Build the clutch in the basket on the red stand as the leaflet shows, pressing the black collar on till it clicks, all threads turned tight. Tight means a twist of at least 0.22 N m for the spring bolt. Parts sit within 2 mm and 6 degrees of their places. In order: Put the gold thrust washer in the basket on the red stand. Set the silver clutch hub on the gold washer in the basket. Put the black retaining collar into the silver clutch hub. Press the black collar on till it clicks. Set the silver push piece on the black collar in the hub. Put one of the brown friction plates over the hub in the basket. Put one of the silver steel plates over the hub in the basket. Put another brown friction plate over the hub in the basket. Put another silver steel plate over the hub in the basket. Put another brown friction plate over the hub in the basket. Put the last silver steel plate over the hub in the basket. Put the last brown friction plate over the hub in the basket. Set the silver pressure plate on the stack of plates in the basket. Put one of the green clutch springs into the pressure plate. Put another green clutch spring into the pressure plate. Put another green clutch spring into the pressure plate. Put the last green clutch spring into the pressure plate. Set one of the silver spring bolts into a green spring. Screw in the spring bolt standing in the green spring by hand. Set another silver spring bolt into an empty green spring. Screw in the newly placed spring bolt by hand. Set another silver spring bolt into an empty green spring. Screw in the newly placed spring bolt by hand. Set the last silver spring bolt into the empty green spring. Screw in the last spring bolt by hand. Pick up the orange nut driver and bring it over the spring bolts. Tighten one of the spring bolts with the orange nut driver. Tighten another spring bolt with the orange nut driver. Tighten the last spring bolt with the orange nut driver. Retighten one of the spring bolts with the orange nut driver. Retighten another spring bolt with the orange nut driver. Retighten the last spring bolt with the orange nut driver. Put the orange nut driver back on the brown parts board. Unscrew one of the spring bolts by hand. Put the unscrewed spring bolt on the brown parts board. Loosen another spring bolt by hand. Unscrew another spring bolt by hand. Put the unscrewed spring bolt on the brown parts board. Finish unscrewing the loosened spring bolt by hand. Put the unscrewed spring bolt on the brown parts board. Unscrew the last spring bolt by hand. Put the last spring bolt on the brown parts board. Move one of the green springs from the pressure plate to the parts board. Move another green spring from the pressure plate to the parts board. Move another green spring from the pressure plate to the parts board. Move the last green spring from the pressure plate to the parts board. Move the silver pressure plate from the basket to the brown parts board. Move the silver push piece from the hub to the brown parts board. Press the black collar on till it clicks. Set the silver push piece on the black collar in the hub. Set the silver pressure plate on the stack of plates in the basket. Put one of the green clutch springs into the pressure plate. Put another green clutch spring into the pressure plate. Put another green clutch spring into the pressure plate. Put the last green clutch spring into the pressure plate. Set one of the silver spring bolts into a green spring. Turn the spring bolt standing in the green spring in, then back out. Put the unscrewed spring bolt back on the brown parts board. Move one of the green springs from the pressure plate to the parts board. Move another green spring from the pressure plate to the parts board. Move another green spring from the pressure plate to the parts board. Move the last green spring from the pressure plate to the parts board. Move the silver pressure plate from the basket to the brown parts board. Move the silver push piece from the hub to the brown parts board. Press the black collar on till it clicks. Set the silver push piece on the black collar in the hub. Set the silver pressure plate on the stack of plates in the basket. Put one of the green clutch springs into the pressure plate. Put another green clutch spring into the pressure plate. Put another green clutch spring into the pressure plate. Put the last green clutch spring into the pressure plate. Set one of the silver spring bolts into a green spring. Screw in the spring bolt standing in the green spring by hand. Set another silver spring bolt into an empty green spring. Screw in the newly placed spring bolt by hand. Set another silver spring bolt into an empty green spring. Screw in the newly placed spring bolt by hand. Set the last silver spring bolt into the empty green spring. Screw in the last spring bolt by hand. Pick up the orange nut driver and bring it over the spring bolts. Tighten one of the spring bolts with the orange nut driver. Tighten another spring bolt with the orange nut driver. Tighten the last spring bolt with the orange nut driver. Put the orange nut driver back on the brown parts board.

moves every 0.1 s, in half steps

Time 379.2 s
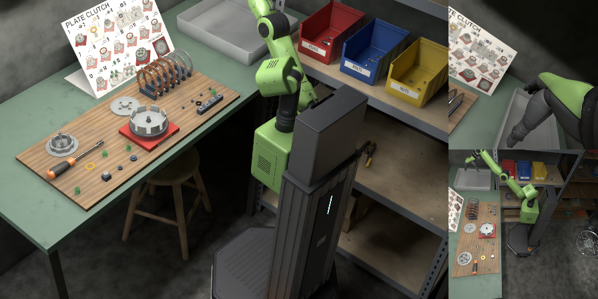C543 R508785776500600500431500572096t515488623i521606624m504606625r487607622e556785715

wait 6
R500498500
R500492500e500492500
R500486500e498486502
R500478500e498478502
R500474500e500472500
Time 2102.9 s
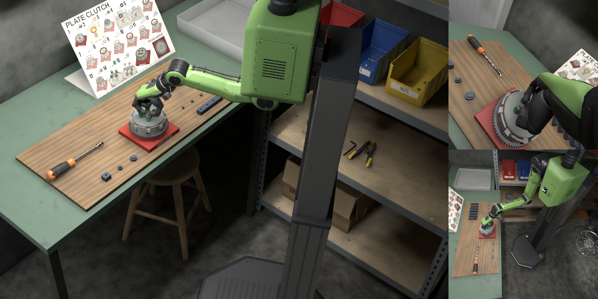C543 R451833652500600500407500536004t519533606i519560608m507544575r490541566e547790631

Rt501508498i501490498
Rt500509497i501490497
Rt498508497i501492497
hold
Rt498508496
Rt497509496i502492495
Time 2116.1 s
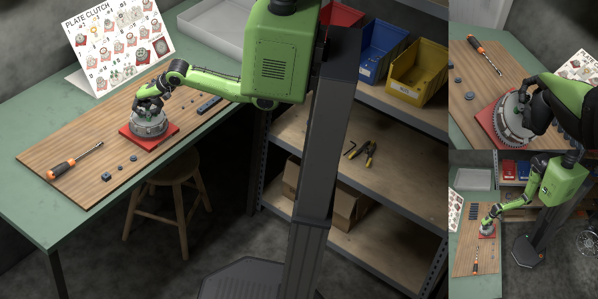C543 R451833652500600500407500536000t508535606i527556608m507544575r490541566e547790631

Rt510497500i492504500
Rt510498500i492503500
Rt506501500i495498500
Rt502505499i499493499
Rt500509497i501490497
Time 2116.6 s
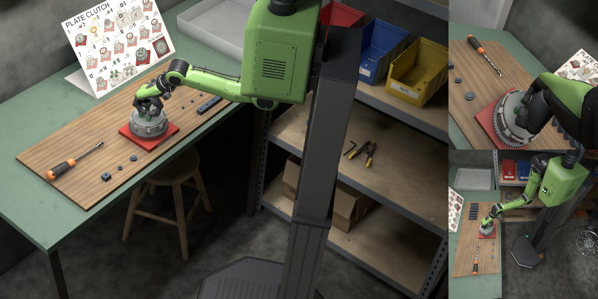C543 R451833652500600500407500536002t519534606i518558608m507544575r490541566e547790631

Rt499508497i502490497
Rt498508497
hold
Rt498508496
Rt498509496
Rt498509496i502492496
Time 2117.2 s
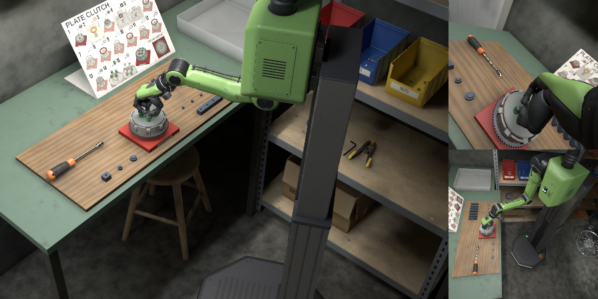C543 R451833652500600500407500536000t517535607i519555609m507544575r490541566e547790631

Rt498510496
Rt498510496i501491496
hold
Rt501508497i499493496
Rt500505498i501496497
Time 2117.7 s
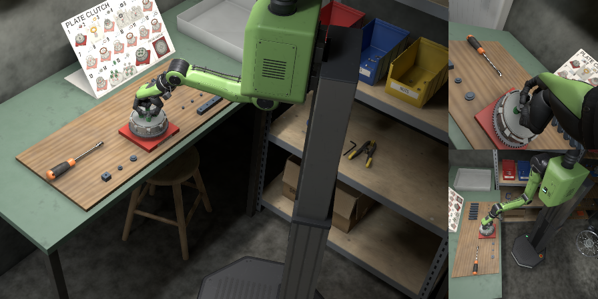C543 R451833652500600500407500536000t513536607i524554609m507544575r490541566e547790631

Rt496500499i503500499
Rt494498499i503503499
Rt497497499
Rt502497500i498505500
Rt507497500i494504500
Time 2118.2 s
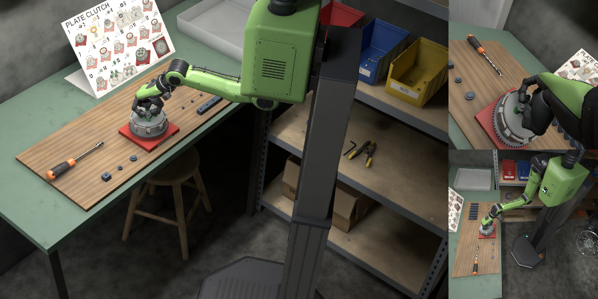C543 R451833652500600500407500536001t509534606i527557608m507544575r490541566e547790631

Rt509498500i493504500
Rt499500500i501500500
Rt502499500i499502500m500500499
Rt502499500i496502500r500499500
Rt504500500i494501500
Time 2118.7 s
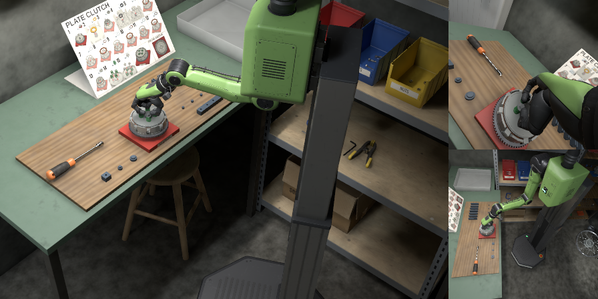C543 R451833652500600500407500536005t515532606i521561608m507544575r490541566e547790631

hold
R500498500i499499500
hold
hold
Rt500501500i500498500
Rt500504500i500495500
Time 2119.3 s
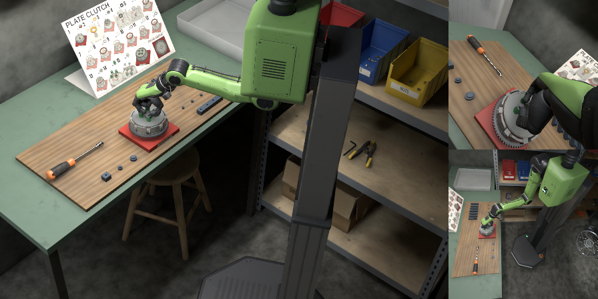C543 R451833652500600500407500536004t517533606i518560608m507544574r490540566e547790631

hold
Rt500502500i501495500
Rt500498500i500495500
Rt500499499i500499499
Rt501502498i501498498m500500499r500500499
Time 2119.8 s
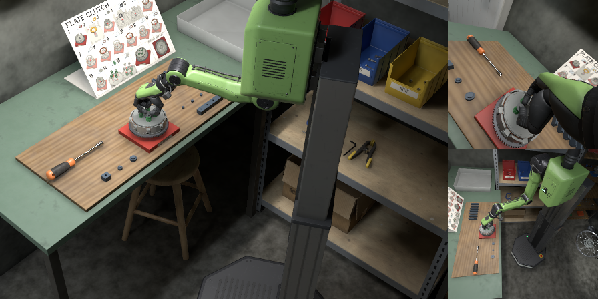C543 R451833652500600500407500536001t517534607i519555609m507544574r490540566e546790631

Rt501505497i501496497m500500497r500500497
Rt501506497i501495497
Rt501507497i501493497m500500497r500500497
Rm500500497r500500497
Rm500500497
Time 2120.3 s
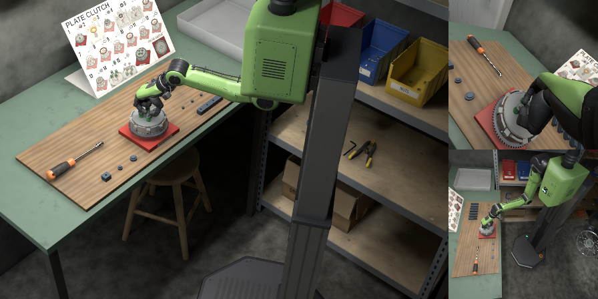C543 R451833652500600500407500536000t517534607i519555608m507544570r490540562e546790631

Rm500500497r500500497
hold
Rm500500497r500501497
hold
Rm500500497r500501498
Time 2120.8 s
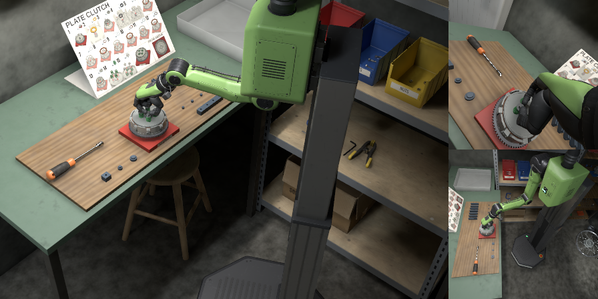C543 R451833652500600500407500536000t517534607i519555608m507544565r490541558e546790631

hold
Rm500501497r500501498
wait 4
Rt501505498i501495498m500500501r500500501
Rt500500499i500503499m500500502r500499502
Rt500498500i500505500m500500503
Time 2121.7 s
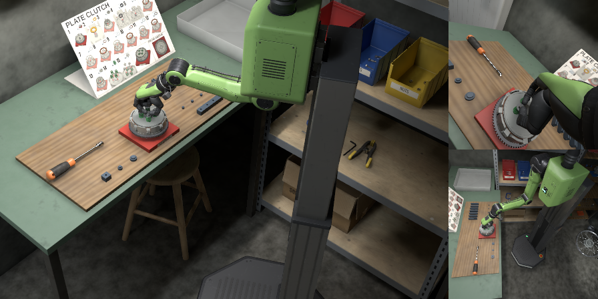C543 R451833652500600500407500536001t517534607i519555608m507545563r490542557e546790631

Rr500499502
Rt501498500m500500502r500500502
Ri499501500m500499502r500500502
Rr500500502
Rt501502500i500497500m500500502
Rt500505499i501492498r500500501
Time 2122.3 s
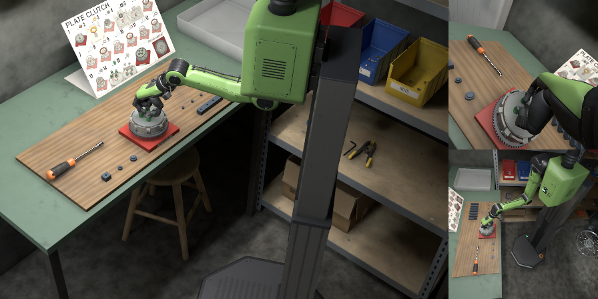C543 R451833652500600500407500536004t518533606i518559608m507544567r490541560e547790631

Rt501509498i502489497r500500501
Rt499508498i502491497
Rt498508497
Rm500500501
Rt498508496i501492496
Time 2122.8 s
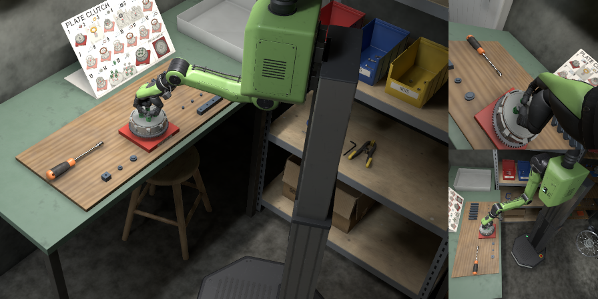C543 R451833652500600500407500536000t517535607i520555609m507545569r490541561e546790631

Rt498509495i501491495
Rt498509496r500500501
Rt498510496
Ri501491496
hold
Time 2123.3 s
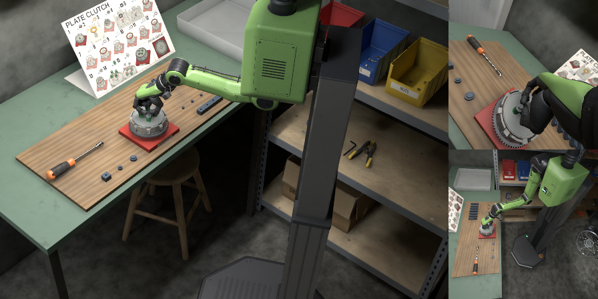C543 R451833652500600500407500536000t512537607i523554609m507545569r490541562e546790631

Rt498501499i503498499
Rt497498499i503501499
Rt496496500i503503500
Rt499496500i502504500
Rt504497500i498505500
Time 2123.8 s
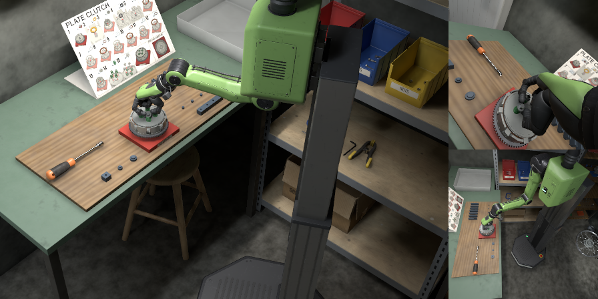C543 R451833652500600500407500536001t508534606i527556608m507545569r490541562e547790631

Rt508497500i493504500
Rt509498500i491503500
Rt506500500i494500500
Rt503504499i498495499
Rt501507498i501491498
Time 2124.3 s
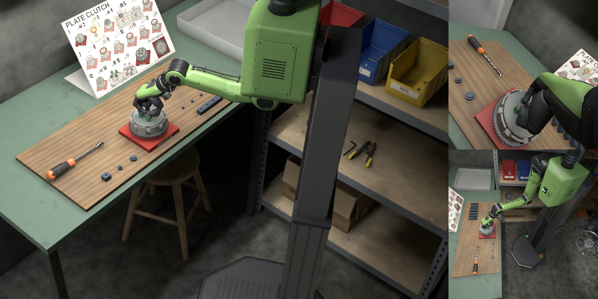C543 R451833652500600500407500536001t518535606i519557608m507545569r490541562e547790631

Rt501509497i502490497
Rt499507498i502492497
Rt498508497
hold
Rt498508496i501492495
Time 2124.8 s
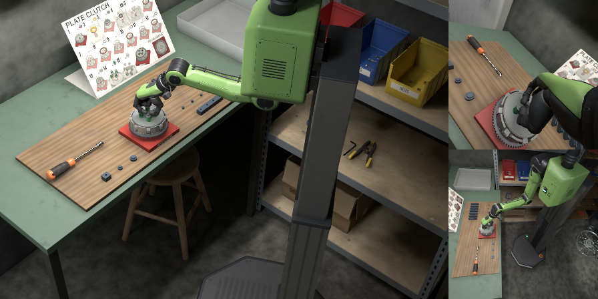C543 R451833652500600500407500536000t517535607i520555609m507545569r490541562e546790631

Rt498509496
Ri500491495
hold
Rt499510496
Ri500491496
Rt495500499i505499499
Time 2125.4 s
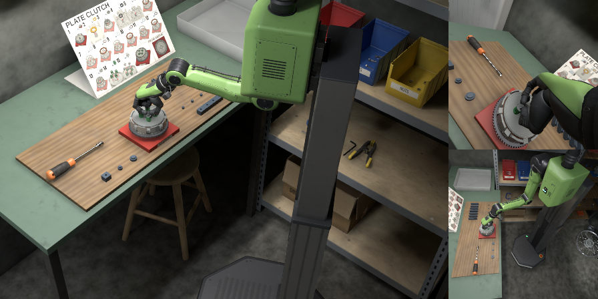C543 R451832652500600500407500536000t514536608i523554609m507545569r490541562e546790631

Rt494499499i505501499
Rt496498499i503503499
Rt500497500i499504500
Rt506497500i495504500
Rt509497500i492504500
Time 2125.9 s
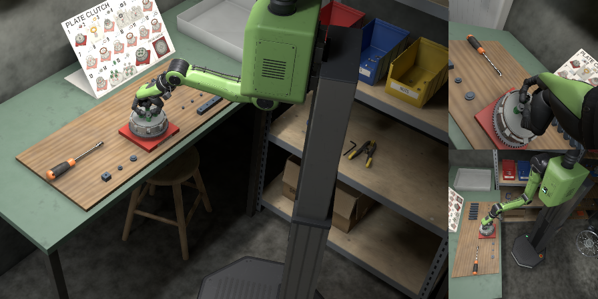C543 R451833652500600500407500536002t511534606i525557608m507545569r490541562e547790631

Rt508499500i493501500
Rt504502499i496497499
Rt502506498i500492498
Rt501509497i502490497
Rt499508498i501492498
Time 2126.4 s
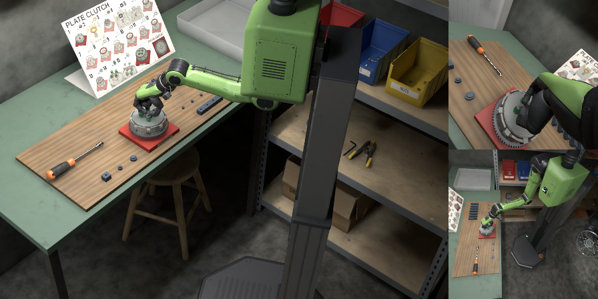C543 R451833652500600500407500536001t518534606i519555608m507545569r490541562e547790631

Ri501492497
Rt498508496i501492496
Rt498509496
Ri502491496
Ri503491496
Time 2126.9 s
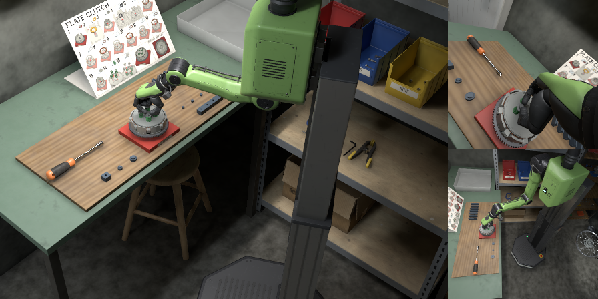C543 R451833652500600500407500536000t515535608i520554609m507545569r490541562e546790631

Rt499510496
hold
Ri498492495
Rt498501499i501499499
Rt496498500i502502500
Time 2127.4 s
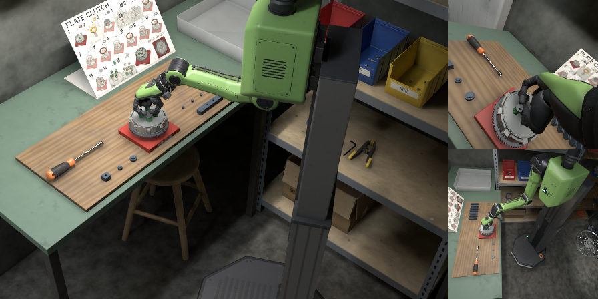C543 R451833652500600500407500536000t511538607i526552608m507545569r490541562e546790631

Rt496497500i502504500
Rt499496500i500504500
Rt505497500i497504500
Rt509497500i493504500
R500500500t509498500i492503500
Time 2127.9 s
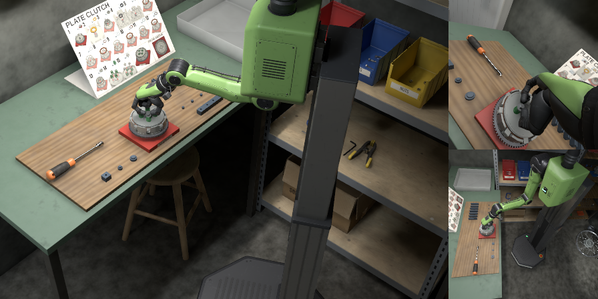C543 R451833652500600500407500536004t515533607i522559608m507545569r490541562e547790631

Rt506500499i495499499
Rt502504498i498494498
Rt501508497i501490497
Rt499508498i502490497
hold
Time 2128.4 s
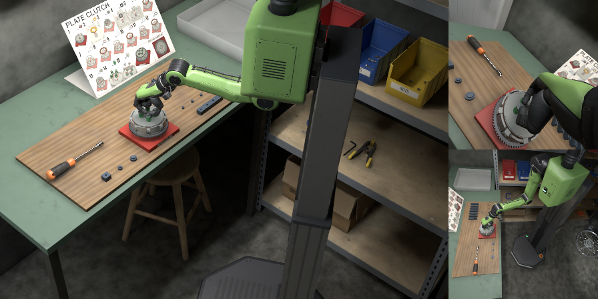C543 R451833652500600500407500536000t518535607i519555608m507545569r490541562e547790631

Rt498508497
hold
Rt498509496i501492496
Rt498509496
hold
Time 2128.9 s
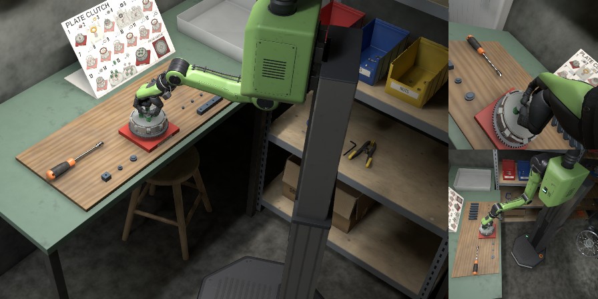C543 R451832652500600500407500536000t516535607i520555609m507545569r490541562e547790631

Rt498510496i501491496
hold
Rt496502499i504498499
Rt495500499i503500499
Rt495498499i504502499
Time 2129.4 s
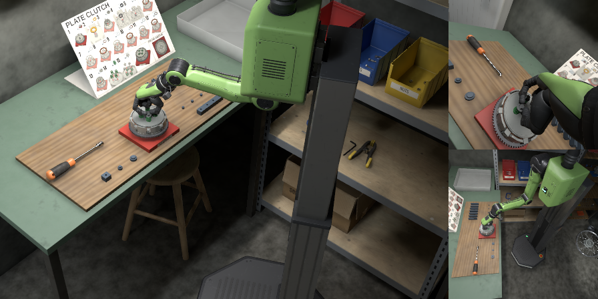C543 R451833652500600500407500536000t510536607i526554608m507545569r490541562e547790631

Rt497498500i502503500
Rt502497500i498504500
Rt507497500i494504500
Rt510497500i492503500
Rt507499500i494501500
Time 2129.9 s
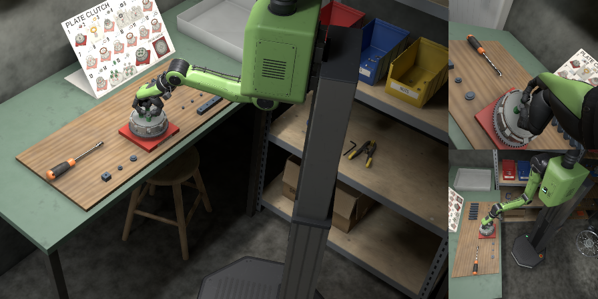C543 R451833652500600500407500536005t516532606i520559608m507545569r490541562e547790631

Rt504503499i498496499
Rt501507498i500492498
Rt501509497i502490497
Rt499508498i501492497
Ri501492496
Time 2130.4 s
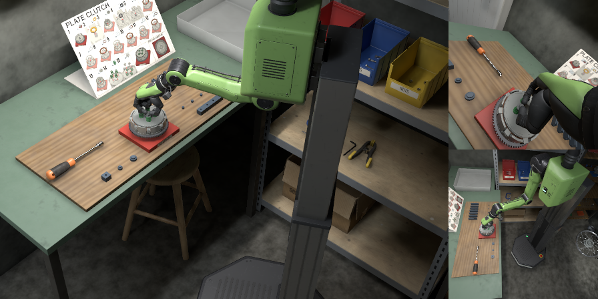C543 R451833652500600500407500536000t518535607i519555609m507545569r490541562e547790631

Rt498508496
Rt498508496i502491495
Rt498509496
hold
Rt499510496i502491496
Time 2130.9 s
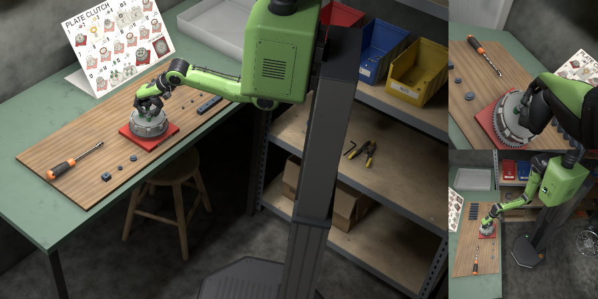C543 R451833652500600500407500536000t514535607i520555609m507545569r490541562e547790631

Rt500510496
Rt500510496i501491496
Rt496501499i503499499
Rt495498499i503502499
hold
